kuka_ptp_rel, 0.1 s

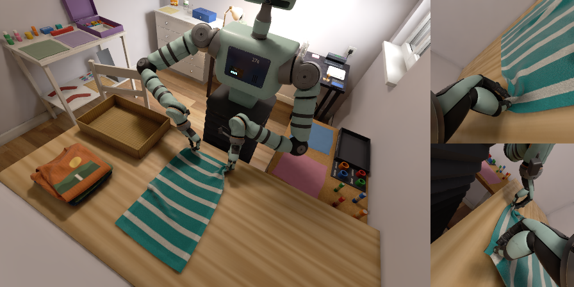R joints 39 52 -66 116 79 -54 -5, 325 -87 32, 2 0 -100, 11 99 1, 1, tips 13 35 104, 15 49 105, 3 47 104. L joints 20 26 -58 124 45 -142 143, 324 110 31, 3 0 -100, -89 -46 -2, 0, tips 16 -36 103, 22 -48 105, 4 -45 104. Torso joints 384. Base. Camera 874 227 794, -62 -23 -75, -48 87 12

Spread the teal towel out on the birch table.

R: PTP_REL {A1 0.08, A2 -0.29, A3 -0.39, A4 -0.57, A5 0.97, A6 -0.03, A7 -0.62}
R: GRIP(0.0)
L: PTP_REL {A1 -0.09, A2 0.14, A3 -0.46, A4 -0.15, A5 -0.01, A6 0.20, A7 -0.25}
